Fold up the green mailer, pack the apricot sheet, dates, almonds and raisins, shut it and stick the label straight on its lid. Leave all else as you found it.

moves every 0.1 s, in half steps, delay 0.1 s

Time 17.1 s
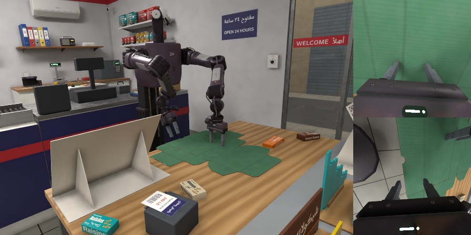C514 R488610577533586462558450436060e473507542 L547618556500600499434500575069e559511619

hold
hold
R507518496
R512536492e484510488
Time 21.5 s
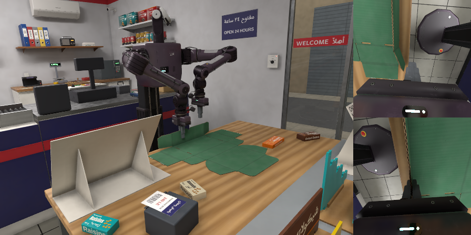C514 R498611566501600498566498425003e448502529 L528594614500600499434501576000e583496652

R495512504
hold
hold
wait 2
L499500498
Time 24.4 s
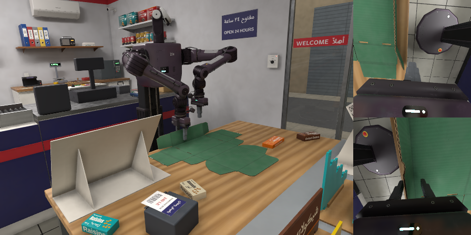C514 R498612567501600500566500425046e447503529 L528595614500600500434500575000e584497653

R500500500500500500460 L481566491
R500500500500500500460 L493562498499498498500
L498538501
L499512503500500500500
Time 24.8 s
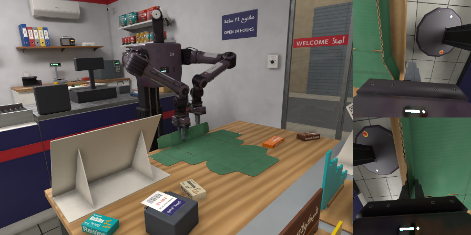C514 R498612567501600500566500425006e447503529 L525609612500600500434500575000e581506647

hold
L505498503
L540498506e517482534
L578498507e525472561
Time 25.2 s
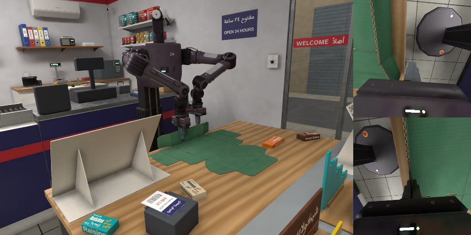C514 R498612567501600500566500425003e448503529 L529609613500600500434500575000e582505650

L593498488e519478555
L587500462e507482521
L565500434
L540498412
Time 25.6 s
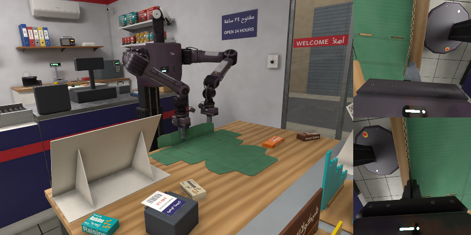C514 R498612567501600500565500424003e447503529 L546609607500600500434500575000e585502657

L503498403
L474498403
L455498424
L444498448e466506439
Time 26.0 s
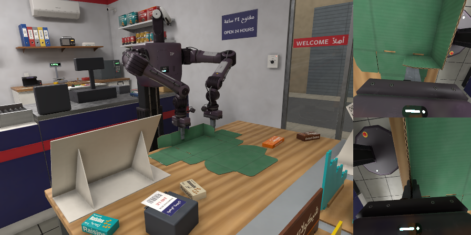C514 R498612566501600500565500424003e447503529 L543609585500600501434500575000e577504639

L436498470
L432498483
L439498498
L448498508
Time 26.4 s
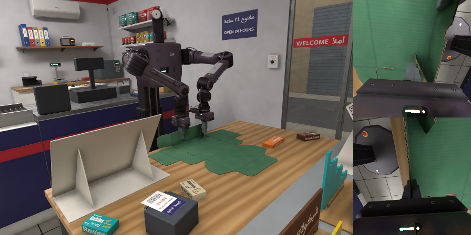C514 R498612567501600500566500425003e447503529 L531609580500600500434500575000e572505632

L462500514
L483500512
L529500499
L573500492
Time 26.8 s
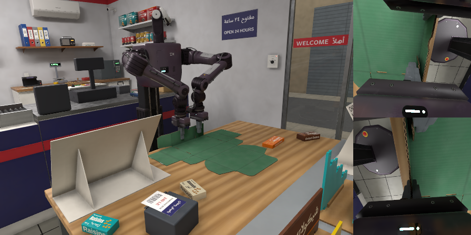C514 R497612567501600500566500425003e448503529 L527609581501600500434500575000e571506630

L591498509e532480542
L587496531499500503500e539478559
L593486536490500509500e548482586
L603476529484500517500e550482608
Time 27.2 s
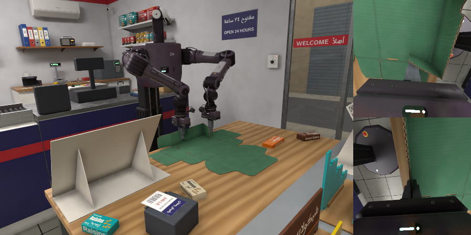C514 R498612567500600500566500425003e447503529 L545608584499600499434500575000e577503638

L611476514479500521500e538488603
L611484493478500524500e522500577
L609498468478500524500e508510531
R496500501 L600516452478500524500e498526492
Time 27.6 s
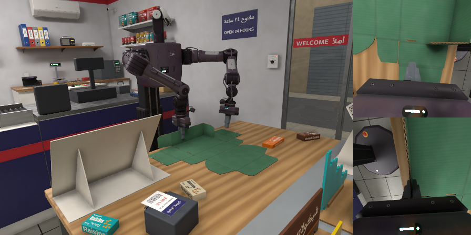C514 R498612567501600500566500425003e447503529 L569604584482597484434500575000e585500660

R493488498508500491500 L581540452481500521500
R492478496514500485500 L558560463486500515500
R494482495511500488500 L514548471
R496494501 L479522473
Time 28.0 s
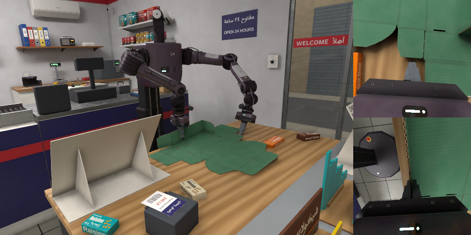C514 R497609566507600506566500425003e438502527 L585615574468591473434500575000e583510654

R500510506494500506500 L469496476
R502520508488500514500 L473476479
R506514506491500511500 L464456471506500494500
R505504503497498503500 L453444462512500486500
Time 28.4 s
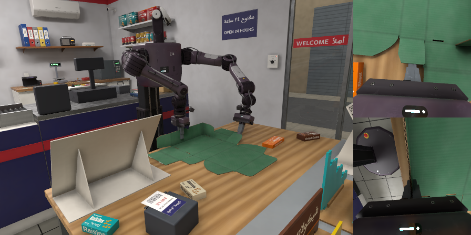C514 R497612567500600501565500424003e445503528 L581612570469591473434500575000e582510652

L441452453514500483500
L436470449512500486500e471480427
L438494448510500491500
L445514452508500491500
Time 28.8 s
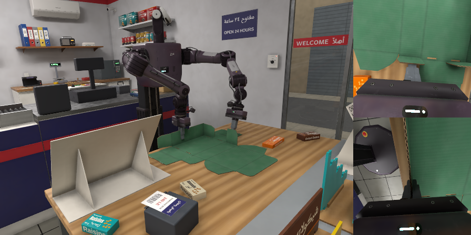C514 R498612567500600500565500424003e448503529 L567604557480596482434500575000e576503638

L453532462506500494500
L464540471506500494500
L476540482508500491500
L484534490507500489500
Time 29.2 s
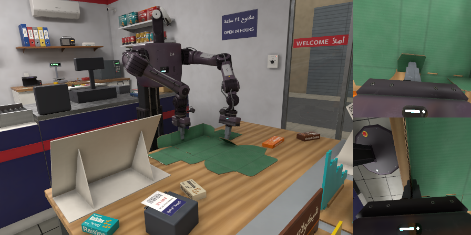C514 R498612567500600500565500424003e447503529 L559611551485598487434499575000e569507628

L493526498506500492500
hold
L507480510498500501500
L519450519495500504500
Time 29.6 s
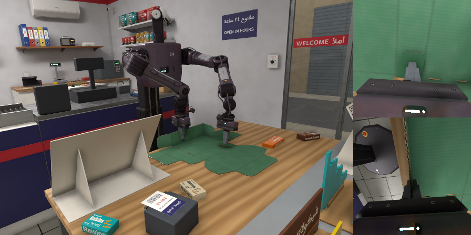C514 R498612567500600500566500424003e448503529 L558614550489599490434500575000e564509624

L534442534498500501500
R499498504500498500527 L541442546505500494540e531454526
L519428548514500485540
R498492501 L484418549521500479540
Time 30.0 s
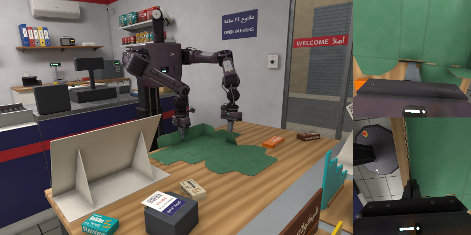C514 R498612567500600500566500425003e448503529 L566603557492599492434501575000e571502630

R492456496 L439444553514500485540
R486420494500500500476e476450491 L407480558506500494540
R469418493 L396498562502500499540
R446438489 L395500560501500502540e504502505
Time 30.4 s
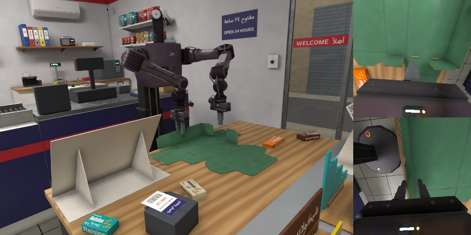C514 R496601566501600500566500425030e444498528 L551593569501600500434501575000e573493633

R424464486 L393500559501500502540
R407486483 L394502556500502500540
R400496481 L401516552
R407498483 L414536541
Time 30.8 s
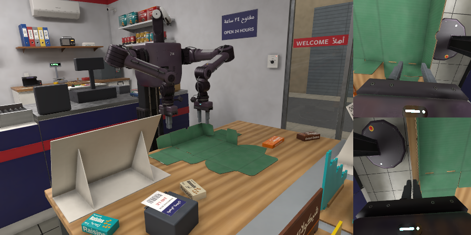C514 R478594563500600500566500425000e426492526 L528594582501600499434501575056e573495633

R443498493 L446572521e477548472
L479594500501500502460e476556476
L501566496501500502460e486536488
R505500503 L504522499500500500460
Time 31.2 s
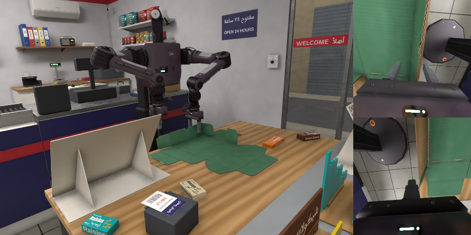C514 R467594561500600500566500425000e409493529 L518610585500600500434500575060e569505627

L501500502500500500460
L497496503500500500460
hold
L501498502
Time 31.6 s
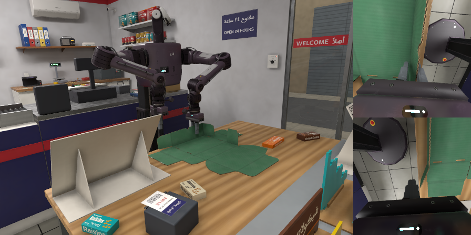C514 R468594561500600500566500425000e410493528 L518611585500600500434500575020e568506626

hold
hold
hold
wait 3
L501504502
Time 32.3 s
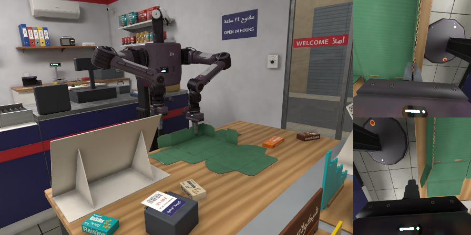C514 R468594561500600500566500425000e410493528 L519611585500600500434500575002e568506627

L501508502
L501510502
hold
hold
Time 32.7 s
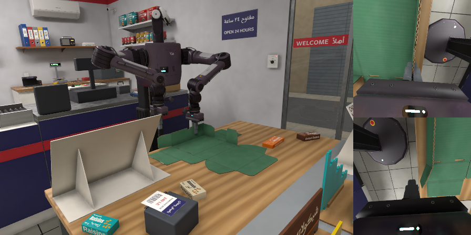C514 R468594561500600500566500425000e410493528 L519611585500600500434500575002e568506626

hold
hold
R503498501
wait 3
R504528513e525508494
R509556522e537532493
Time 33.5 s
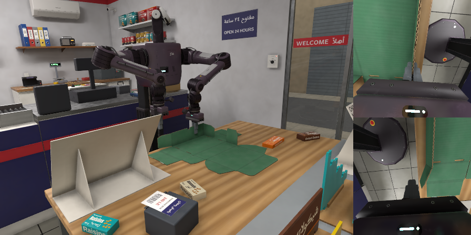C514 R468596562500600500566500425000e412494528 L519611585500600500434500575002e568506627

R507566517e528548495
R503562501
R490536461
R484510423
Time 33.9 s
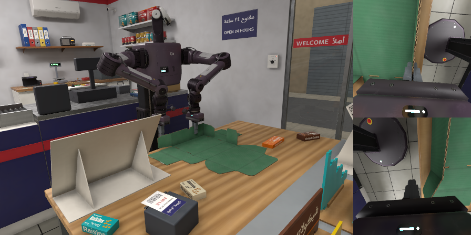C514 R469609562500600500566501425000e416501527 L519611585500600501434500575002e568506626

R503498409
R531498413
R563498428e549492489
R585498450e577494486
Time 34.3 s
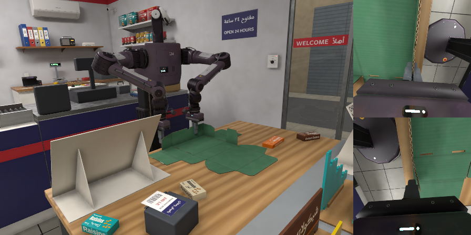C514 R472609543500600501566500425000e410500528 L519611585500600500434500575002e568506627

R598498484e593502490
R599498515e597510497
R581498538e585512503
R560498551e564508505
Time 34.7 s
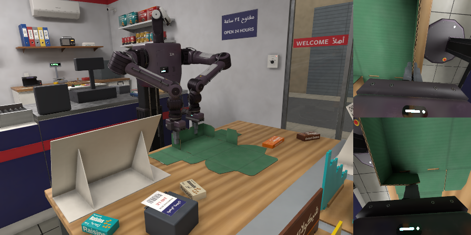C514 R494609542500600500566501425000e433501526 L519611585500600501434499575002e568506626

R540500561e552508507
R525500566
R509498562
R498498553
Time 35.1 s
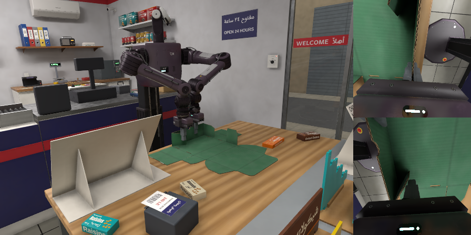C514 R501609553500600500566500425000e441502528 L519611585500600501434500575002e568506626

R494500540
R491500519
R499500471
R502500426
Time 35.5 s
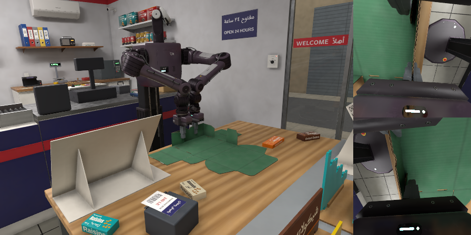C514 R500609560500600500566500425000e444504528 L519611585500600500434500575002e568506626

R483500413
R462498420501506497540e443482491
R462488424508530493540
R470480425516558491540
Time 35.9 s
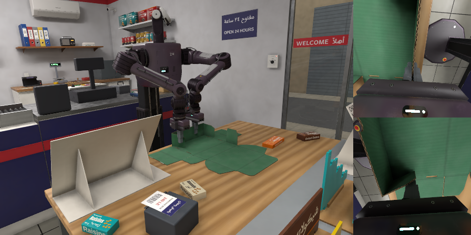C514 R495609541501600502562500422000e434501526 L519611585500600501434500575002e568506626

R475476428520570490540
R482478430522570489540
R501482437521570487540
R521488445521572487535
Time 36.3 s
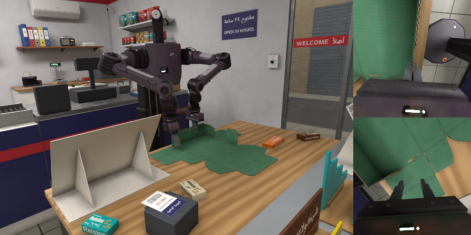C514 R490604523516598514509513401059e414502527 L519611585500600500434500575002e568506627

R538492453521572487500e494512502
R547494456522570489500
R550494457522570489500
R548498458519568488500 L501506504498500501500
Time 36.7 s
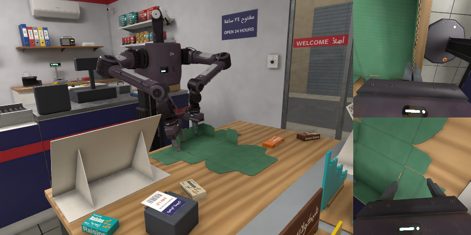C514 R500602513534593516458530414080e414505528 L519611585500600500434500575002e568506627

R543522464515560489500 L504494505490500509500
R536546474514548491500 L507480508484500516500
R533540498507526496500 L504480507488500514500
R530518522501508497500 L499492504497498505500
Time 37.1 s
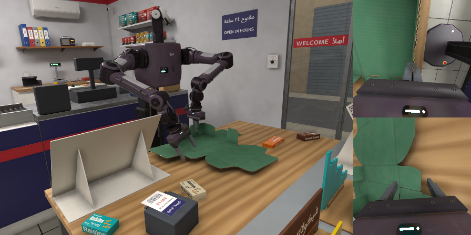C514 R507609506544589512434541437080e416511528 L520608585493600494434501575002e573505632

R525494526 L494514500508498493500
R520478525499500503500e518490497 L491528497512500486500
R531460532497496511500e539478492 L492520496509500489500
R545452543496494520500e567476492
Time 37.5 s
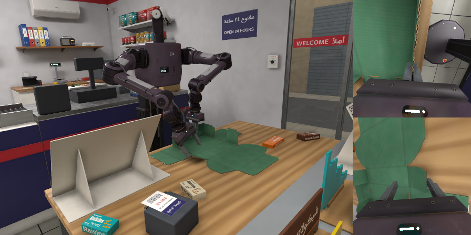C514 R514605512542590511433539437080e421511528 L518611585500600500433500574003e568507627

R559462555498494526500e595478496
R564480558502492527500e613488505
R559502555506492525500e619502517
R554520552507494521500e609510527
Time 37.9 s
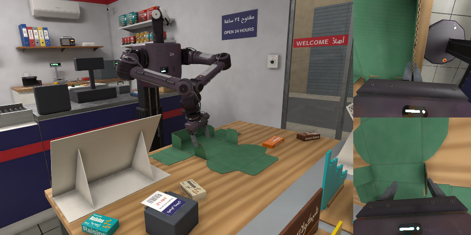C514 R527601523523596514430526434080e443508528 L518611585500600500433500574003e568507627

R543536545500498515500e589518529
R534544534494500508500
R522544524492500507500
R513540515492500509500
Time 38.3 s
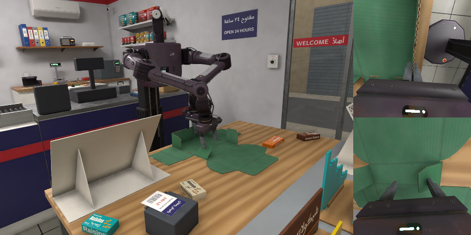C514 R535610531514598512428519433080e458512534 L518611585500600500433500574003e568507627

R507530508494500506500
R501514504497500503500
R492480494502500499500
R481448485503500495500
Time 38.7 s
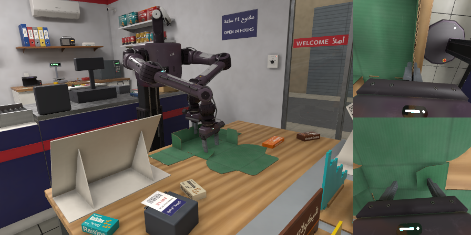C514 R536614531511599510428514432080e462514536 L518611585500600500433500574002e568507626

R466440471497500497500
R454452460492500500460e461466476 L504508505500502500540
R457480450495500510460 L504508505500502500540
R466506446498500521460 L504508505500502500540
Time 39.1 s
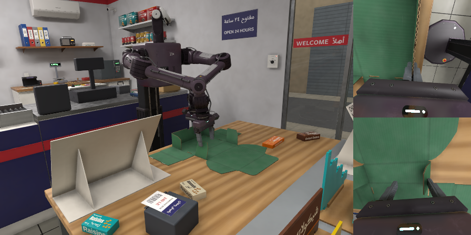C514 R528603524511599507428513432080e452507531 L518611585500600500433500574003e568507627

R473518446500498527500 L503508503500502500540
R476514449501498525460 L501500497500502500540
R482504470500500515460 L500504479500500500540
R492498494499500504460 L501512456500500500540
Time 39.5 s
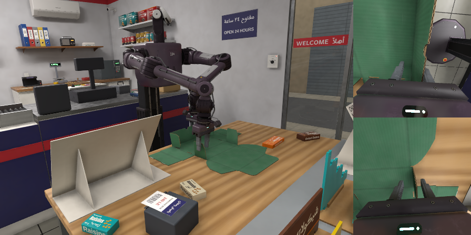C514 R522606511493599508427501431032e465508537 L519613583500600500434500575056e567508626

R494498502498500501469 L500516446500500500533
L500518446
L503526468
L501532491
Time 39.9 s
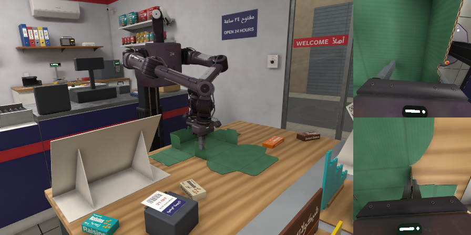C514 R521606511493599508427500432003e465508537 L519617572500600501434499575090e561510621

L501522502497500499500
L501516504
hold
hold
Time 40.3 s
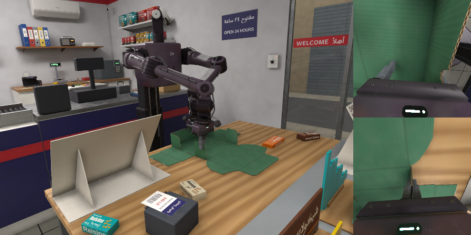C514 R521606511493600507427500432002e465508537 L519619572502600498434503575089e560512620

R492492513499498498500
R482484522494498495500
R470478532493498492500
R464476540493500492500
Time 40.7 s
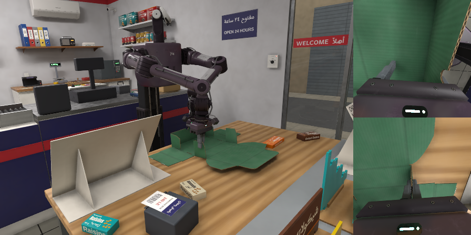C514 R520604513497600502427499432003e459506533 L519619572502600498434503575088e560512620

R460480548493498492500e434484477
R462484554491496492500 L503514503
R461494556491494490500
R463504556493494490500
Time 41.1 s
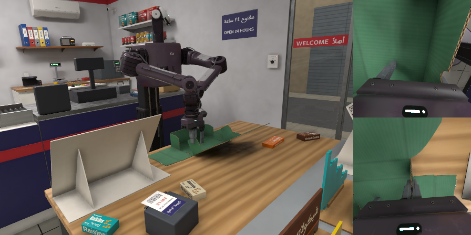C514 R511601521505599491426498433003e442503528 L519619572502600498434503575088e560512620

R464514553493494492500
R467522550493494492500
R471526542496496493500
R478526536497496497500
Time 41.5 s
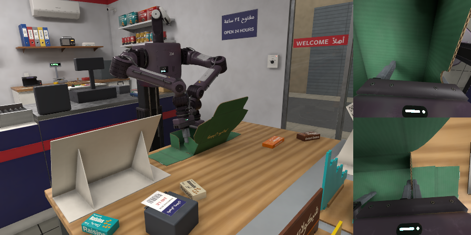C514 R504605530515597482426499433003e428506527 L519619572502600498434503575088e560512620

R484524530497494499500
R487522525500494500500
R489522520500496500500
R493520519 L505504503e496496495
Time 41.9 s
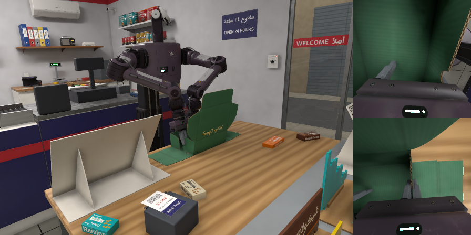C514 R501608533518596478426499433003e426508527 L519619572502600498434503575088e560512620

R496516514e506500500 L502458506e510468499
R499510511 L501404510503498503460
L508378520501492504460
R500504506501498502500 L526388536501482504460
